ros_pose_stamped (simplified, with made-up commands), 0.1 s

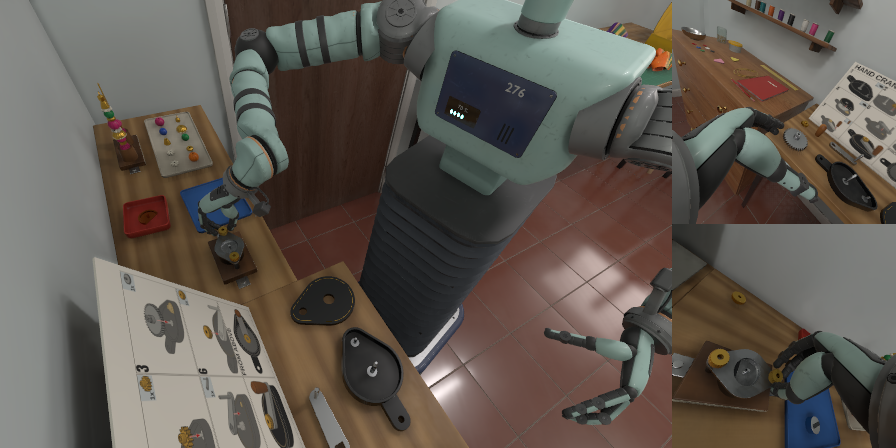R 513 -263 61, 0 1 -100, 76 -64 -1, 14, tips 7 25 103, 20 53 105, 4 49 104. L 339 322 154, 54 -71 -45, -72 -67 19, 81, tips 13 10 103, 18 -89 104, 3 -89 105. Base. Camera 682 184 601, -50 -42 -76, -71 70 8
right_pose: {position: {x: 0.5131, y: -0.2630, z: 0.0609}, orientation: {x: -0.907, y: -0.422, z: -0.002, w: 0.004}}
right_gripper: {position: 0.0140}
right_thumb: {thumb_x: 0.0072, thumb_y: 0.0246, thumb_z: 0.1034}
right_index: {index_x: 0.0204, index_y: 0.0530, index_z: 0.1047}
right_middle: {middle_x: 0.0039, middle_y: 0.0495, middle_z: 0.1040}
left_pose: {position: {x: 0.3395, y: 0.3225, z: 0.1541}, orientation: {x: 0.799, y: -0.295, z: 0.443, w: 0.280}}
left_gripper: {position: 0.0806}
left_thumb: {thumb_x: 0.0127, thumb_y: 0.0103, thumb_z: 0.1033}
left_index: {index_x: 0.0178, index_y: -0.0890, index_z: 0.1043}
left_middle: {middle_x: 0.0034, middle_y: -0.0895, middle_z: 0.1053}
base: {forward: 0.0000, left: 0.0000, turn_left: 0.000}

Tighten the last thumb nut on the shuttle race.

right_pose: {position: {x: 0.5135, y: -0.2627, z: 0.0609}, orientation: {x: -0.906, y: -0.423, z: 0.001, w: 0.004}}
right_gripper: {position: 0.0284}
right_thumb: {thumb_x: 0.0118, thumb_y: 0.0184, thumb_z: 0.1044}
right_index: {index_x: 0.0204, index_y: 0.0577, index_z: 0.1046}
right_middle: {middle_x: 0.0049, middle_y: 0.0613, middle_z: 0.1050}
left_pose: {position: {x: 0.3396, y: 0.3226, z: 0.1540}, orientation: {x: 0.799, y: -0.295, z: 0.443, w: 0.280}}
base: {forward: -0.0001, left: -0.0001, turn_left: 0.000}
